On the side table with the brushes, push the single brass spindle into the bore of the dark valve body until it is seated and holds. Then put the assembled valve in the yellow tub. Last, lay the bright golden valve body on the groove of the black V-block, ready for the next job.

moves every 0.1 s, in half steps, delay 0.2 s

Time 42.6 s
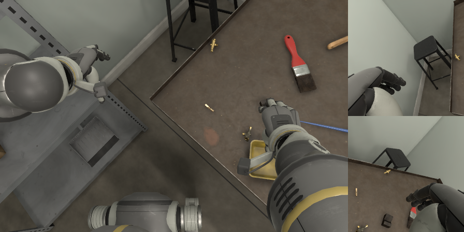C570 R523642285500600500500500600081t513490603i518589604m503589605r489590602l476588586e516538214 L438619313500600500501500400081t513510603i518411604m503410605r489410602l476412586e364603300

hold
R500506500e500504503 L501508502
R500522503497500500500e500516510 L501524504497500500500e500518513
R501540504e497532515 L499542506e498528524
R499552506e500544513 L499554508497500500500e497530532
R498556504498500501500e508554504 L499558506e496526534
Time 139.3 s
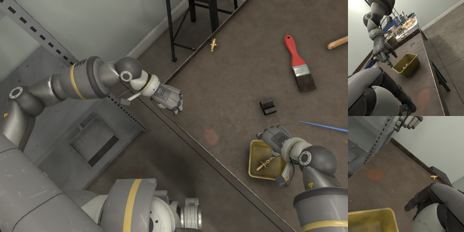C570 R531695287498600500444499583040t512504606i512576607m505537562r492534555l482533550e536624197 L466690314515598484412520543000t508460602i516464603m506462553r491464547l482465543e364654317

hold
hold
hold
hold
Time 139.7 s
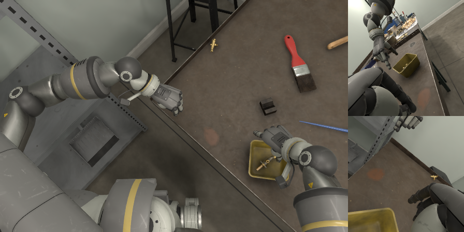C570 R531695287498600500444499583060t513490603i513589604m505537562r492534555l482533550e536624197 L466690314515598484412520543000t508460602i516464603m506462553r491464547l482465543e364654317

hold
R499498516505500504500t500508500i500492501
R497494532509500505500t500512496i500489497e507520512
R497490548513502507500t499515491i499488493
R497486558516502508500t500513488i500490488
R497480568520504510500t500511491i500491490
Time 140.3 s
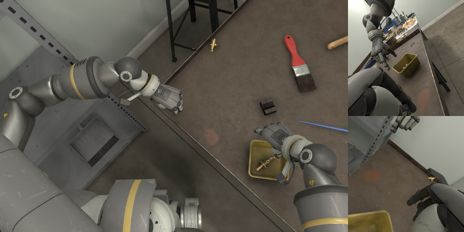C570 R531694290496600503444495583049t513497603i513581604m505537562r492534555l482533550e537626199 L466690314515598484412520543000t508460602i516464603m506462553r491464547l482465543e364654317

R500478578523506510500t501511495i501491494e518528537
R500476588526508510500t501510498i501490498
R499476591526510510500t501510500i501490500
R501476593524512512500t500503500i500499500e516520553
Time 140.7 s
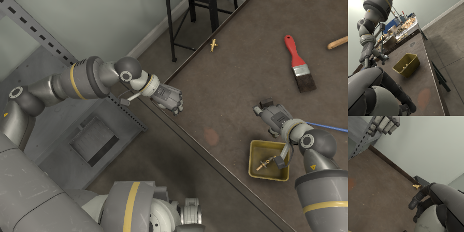C570 R530690305489598517447480583027t513513591i513568592m505537562r492534555l482533550e541631206 L466690314515598484412520543000t508460602i516464603m506462553r491464547l482465543e364654317

R504476593523514510500t500500499i500498499m500500499r500500499l500500499
R504478590520516510500t499495500i500497500m500499500r500500501l501500500
R504478588520516510500t500499500i501495500l501500500
R506482584517518509500t500503500i500496500m500500501r500500501l500500501
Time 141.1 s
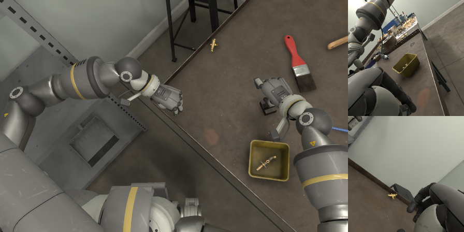C570 R530685326484592536457461581017t514520591i514561592m505537562r492534555l482533550e544635218 L466690314515598484412520543000t508460602i516464603m506462553r491464547l482465543e364654318

R508486582513520507500i500498500
R507490578510520507500t501504500
R506494574509520508500t500502499i500497499m500500499r500500499l500500499
R504498555506516505500t500499500i500499500m500500499
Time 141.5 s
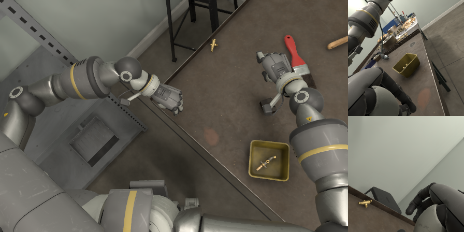C570 R531681345483586549471449581013t514520590i514556592m505536563r492534556l482533550e547635231 L466690314515598484412520543000t508460602i516464603m506462553r491464547l482465543e364654318

R502500532502510503500t500499500
R499500518501506502500t500501500m500500501
R501502517501506502500t500502500i500501500l500500501
R503500520501506502500r500500501
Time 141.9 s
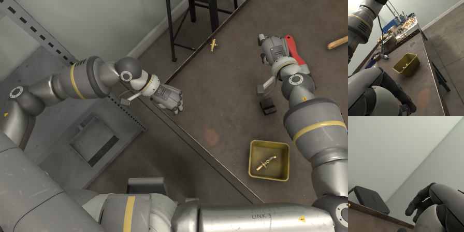C570 R532680357485583554482444581012t514521590i514555591m505536562r492534555l482533550e547634241 L466690314515598484412520543000t508460602i516464603m506462553r491464547l482465543e364654318

R501500522501506502500
R500502520500506503500
R501504517500506503500
R501504514501506502500
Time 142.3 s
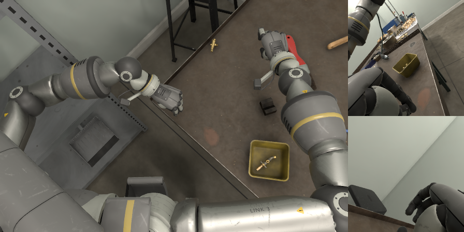C570 R533680361487583555487444582011t514523590i514556592m505536563r492534556l482533550e547632245 L466690314515598484412520543000t508460602i516464603m506462553r491464547l482465543e364654317

R499504511501504502500 Le502500499
R497504515501504502500
R498508514500504503500
R498518514497504502500
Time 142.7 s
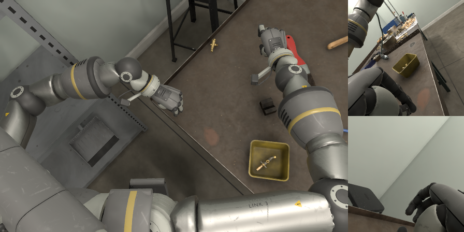C570 R533680365488582555490443582011t514523590i514556592m505536563r492534556l482533551e546633248 L466690314515598484412520543000t508460602i516464603m506462553r491464547l482465543e364655318

R501512517497504502500e499518508
R500500513500504503500 Le500498500
R499488511501506502500e497516500
R499490516500508503500 Le503486490
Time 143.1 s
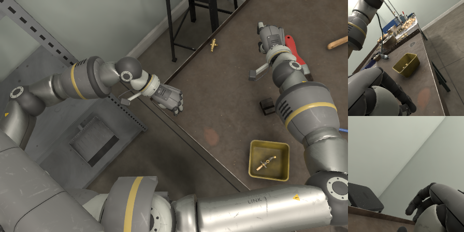C570 R533683368488583554493445583011t514523590i514556592m505536563r492534556l482533551e546635252 L466690314515598484412520543000t508460602i516464603m506462553r491464547l482465543e364655318

R494530535492514506500e488540534
R493522556492518509500
R486538544485518509500
R479528549485516509500
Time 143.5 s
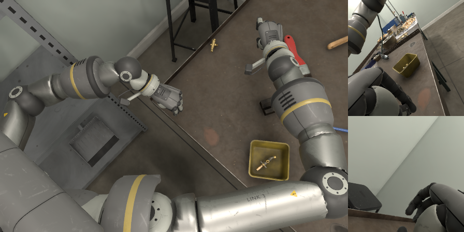C570 R532682373489583554501445584011t514523590i514556592m505536563r492534556l482533551e545639255 L466689314515598484412520543000t508460602i516464603m506462553r491464547l482465543e364653317

R472538542483514511500
R467540536480512510500
R460542530477510513500
R455544527474508512500 L500500500
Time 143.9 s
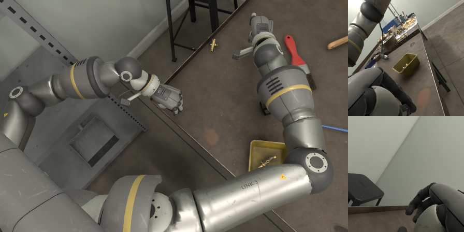C570 R527691382488589545515457589011t514523590i514556592m505536563r492534556l482533551e540647266 L466690314515598484412520543000t508460602i516464603m506462553r491464547l482465543e364654317

R449544522474506512500
R444542515474502512500
R445538510475500514500
R448530507479498511500
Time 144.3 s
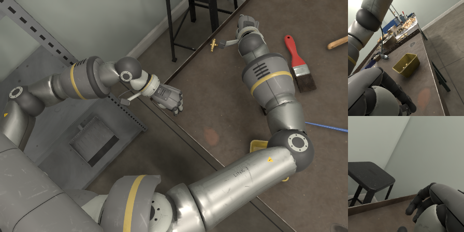C570 R517700387482594529524476594011t514523590i514556592m505536563r492534556l482533551e534651277 L466690314515598484412520543000t508460602i516464603m506462553r491464547l482465543e364654317

R453526501482498509500
R462520499486498508500
R472514499490498507500
R479508499494498505500
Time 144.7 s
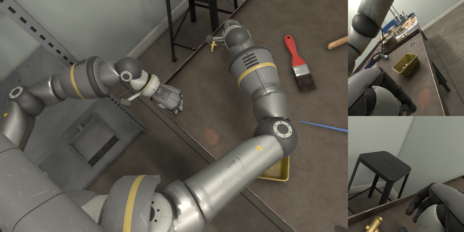C570 R506707388473596513524494597011t514523590i514556592m505536563r492534556l482533551e529654284 L466690314515598484412520543000t508460602i516464603m506462553r491464547l482465543e364654317

hold
hold
hold
R500506503500498500500
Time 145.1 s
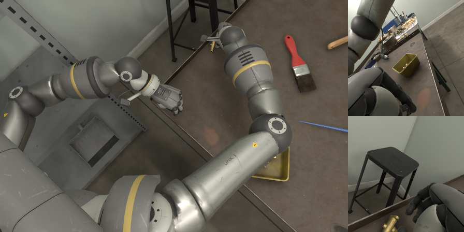C570 R501709388470595508523500597011t514523590i514556592m505536563r492534556l482533551e527655286 L466690314515598484412520543000t508460602i516464603m506462553r491464547l482465543e364654317

R500512503
R498516501500496500500
R498518501500496500500
R500520503500496500500
R500520503500496500500
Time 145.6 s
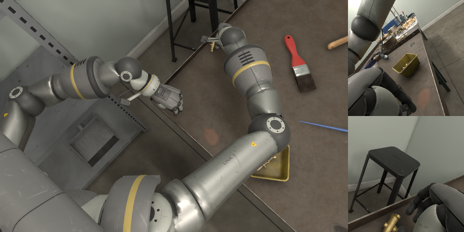C570 R501712388470595507521500598011t514523590i514556592m505536563r492534556l482533551e526656287 L466690314515598484412520543000t508460602i516464603m506462553r491464547l482465543e364654317

R498518501500496500500
R498518501
R498520501500498500500
R500520503
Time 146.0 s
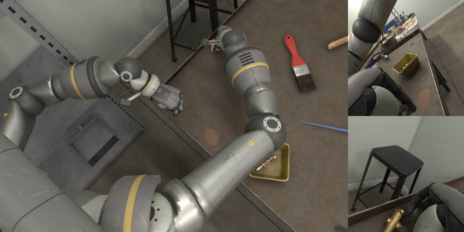C570 R501716388470595506518500598011t514523590i514556592m505536563r492534556l482533551e524658287 L466690314515598484412520543000t508460602i516464603m506462553r491464547l482465543e364654317

R500516500
R500512500
R500508500
hold
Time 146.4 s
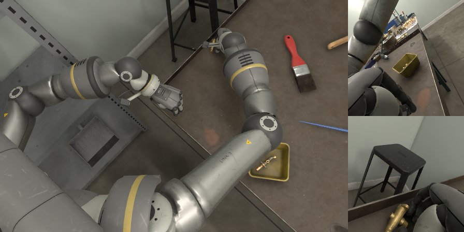C570 R500719389469595506517500598011t514523590i514556592m505536563r492534556l482533551e523660288 L466690314515598484412520543000t508460602i516464603m506462553r491464547l482465543e364654317

hold
Ri500498500
R497502500t500504500i500495500
hold
Ri501495501
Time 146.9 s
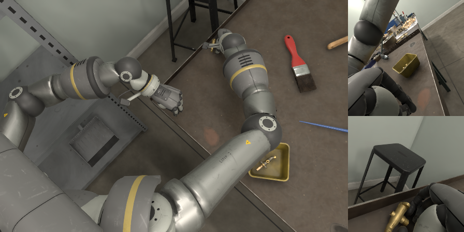C570 R500720389469595506518500598010t514523590i515556591m505536563r492534556l482533551e523660288 L466690314515598484412520543000t508460602i516464603m506462553r491464547l482465543e364654317

Rt500502501i500495501
Rt500502501i500495500
Ri500495500
Rt500498500i500499500
